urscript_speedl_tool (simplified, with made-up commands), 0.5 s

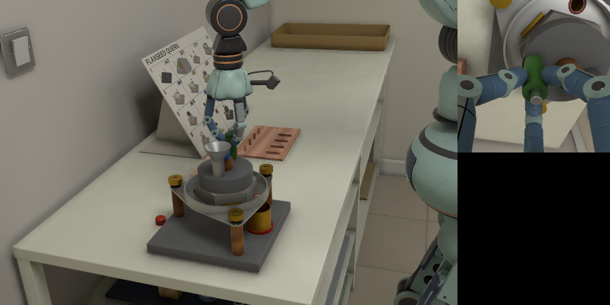R -15 435 1043, 0 100 -2, -57 -2 -82, 18, tips 0 -16 146, 14 9 147, -16 9 147. Base. Camera 647, -2 41 91, 100 5 0

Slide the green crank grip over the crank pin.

speedl(in_tool([0.000, 0.000, 0.000, 0.00, 0.00, 0.00]), a=5)
rq_move(210)
set_thumb([0.000, -0.020, 0.004])
set_index([0.028, 0.013, 0.010])
set_middle([-0.029, 0.014, 0.009])
set_base([0.000, 0.000, 0.000])
